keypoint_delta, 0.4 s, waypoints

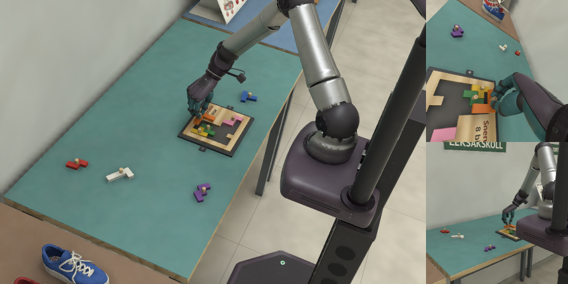R 82 1189 1386, 0 100 0, -75 0 -66, 6, tips 15 37 124, 24 58 126, 6 57 126, -10 41 63, -21 40 57. Base. Camera 1256, 7 69 72, 99 -11 0

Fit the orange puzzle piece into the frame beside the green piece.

R501506503495501492504500499t501504499i500498499m500499500l500500500 B500501500
